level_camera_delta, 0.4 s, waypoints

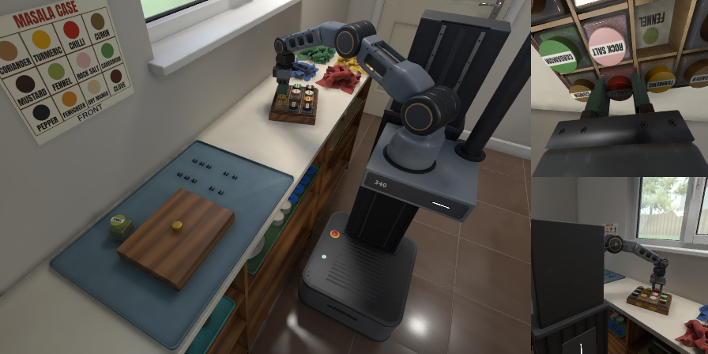R 91 635 1224, 1 100 0, -17 0 -98, 35. Base. Camera 703, 1 69 72, 100 -2 0

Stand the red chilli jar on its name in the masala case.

R500506500500500501515 B500500500
